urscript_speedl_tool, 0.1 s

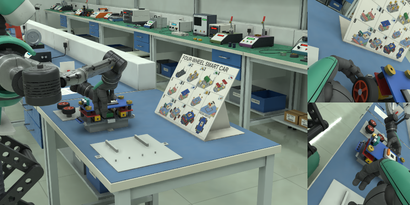R -188 444 1468, 0 100 0, -45 0 89, 29, tips 15 25 124, 24 69 125, 6 68 125, -10 40 66, -21 39 60. L -197 524 1837, 36 34 -87, -88 -17 -44, 51, tips 15 -12 124, 24 -79 125, 7 -78 125, -10 -43 56, -22 -42 51. Base. Camera 583, 0 27 96, 100 1 0

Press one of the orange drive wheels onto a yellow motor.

speedl(in_tool([0.000, 0.000, 0.000, 0.00, 0.00, 0.00]), a=5) # right
rq_move(178) # right
set_thumb([0.000, 0.000, 0.000]) # right
set_index([0.000, 0.000, 0.000]) # right
set_middle([0.000, 0.000, 0.000]) # right
set_ring([0.000, 0.000, 0.000]) # right
set_little([0.000, 0.000, 0.000]) # right
speedl(in_tool([0.004, 0.005, 0.016, 0.00, 0.00, 0.00]), a=5) # left
rq_move(158) # left
set_thumb([0.000, 0.000, 0.000]) # left
set_index([0.000, 0.000, 0.000]) # left
set_middle([0.000, 0.000, 0.000]) # left
set_ring([0.000, 0.000, 0.000]) # left
set_little([0.000, 0.000, 0.000]) # left
set_base([0.000, 0.000, 0.00])
